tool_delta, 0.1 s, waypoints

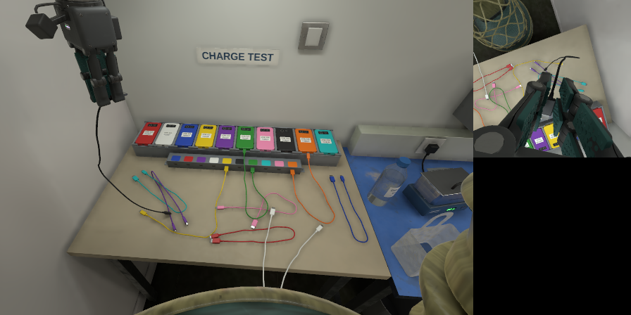R -258 228 414, -8 99 -10, -76 0 65, 14. Base. Camera 1496, 0 70 71, 100 0 0

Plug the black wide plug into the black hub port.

R450487553500502498493 B500500500
